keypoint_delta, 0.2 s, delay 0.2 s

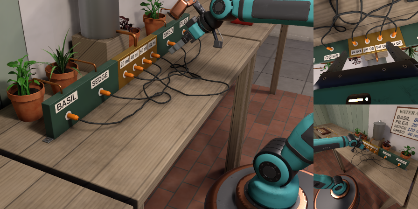R 88 489 1299, -63 70 32, -45 0 -89, 110. Camera 627, 1 49 87, 100 -1 0

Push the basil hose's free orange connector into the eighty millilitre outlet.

R503498498501500501501501501
